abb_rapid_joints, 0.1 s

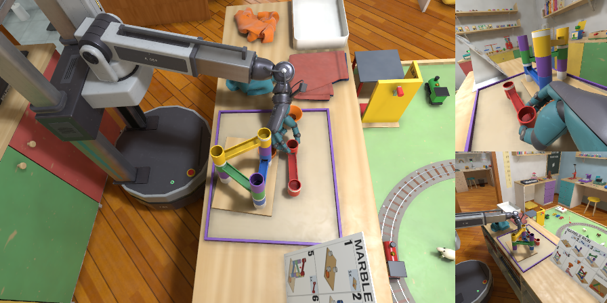R joints 14 83 161 -58 -80 152, 682 -348 817, 47 -56 -68, -77 -64 0, 31, tips 15 23 122, 24 69 123, 6 69 123, -8 30 73, -17 30 64. Torso joints 515. Base. Camera 607 -832 1662, -13 48 -87, 99 3 -14
MoveAbsJ [14.2,83.4,160.9,-57.6,-79.6,151.8], vmax, fine, tool0;
g_MoveTo 31.3;
Set_thumb [15.2,22.6,121.8];
Set_index [24.3,68.8,123.3];
Set_middle [5.9,68.9,123.1];
Set_ring [-8.1,29.8,72.6];
Set_little [-16.6,30.4,63.6];
Set_torso [515.4];
Set_base [0.0,0.0,0.0];

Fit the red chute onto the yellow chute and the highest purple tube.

MoveAbsJ [14.2,83.5,160.5,-57.6,-79.6,151.8], vmax, fine, tool0;
g_MoveTo 16.3;
Set_thumb [17.3,42.5,116.1];
Set_index [22.8,57.7,121.3];
Set_middle [5.5,57.8,119.0];
Set_ring [-8.1,28.8,68.6];
Set_little [-15.6,29.9,60.2];
